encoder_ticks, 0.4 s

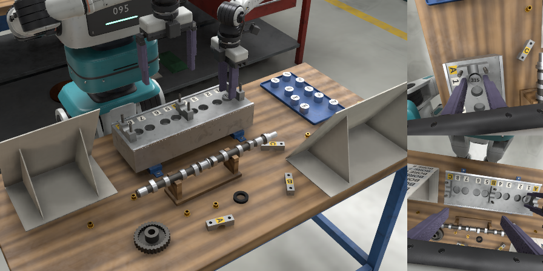R joints 117 9 -88 92 -63 95 -95, 372 26 294, 0 0 -100, 0 100 0, 128. L joints 100 67 -100 134 93 -87 -23, 327 254 128, 0 0 -100, 100 1 0, 39. Torso joints 374. Base. Camera 1396 -513 995, -66 42 -62, 54 84 0
3380,2149,1043,3094,1330,3124,962,128,3191,2815,915,3569,3104,1057,1783,39,374,0,0,2048

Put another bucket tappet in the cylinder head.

3380,2148,1043,3093,1331,3125,962,128,3258,2907,990,3513,3200,943,1647,39,374,0,0,2048
